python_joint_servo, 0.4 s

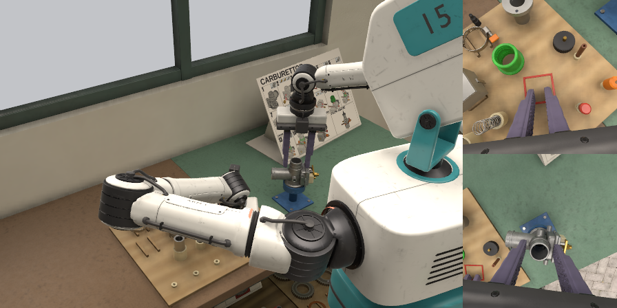R joints 111 3 -120 64 -57 75 -106, 544 -24 142, 1 0 -100, -39 -92 -1, 50. L joints 101 56 -124 125 -125 53 65, 458 213 25, 41 -12 -91, -28 -96 0, 18. Torso joints 386. Base. Camera -437 557 914, 78 -30 -55, -36 -93 1
right.servo_j([1.942, 0.054, -2.101, 1.109, -1.000, 1.316, -1.855])
right.gripper.move(0.050)
left.servo_j([1.759, 0.985, -2.165, 2.173, -2.174, 0.919, 1.132])
left.gripper.move(0.018)
torso.move(0.386)
base.move(0.000, 0.000, 0.000)

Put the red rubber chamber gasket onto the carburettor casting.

right.gripper.move(0.000)
left.servo_j([1.756, 0.985, -2.166, 2.172, -2.177, 0.918, 1.134])
left.gripper.move(0.031)
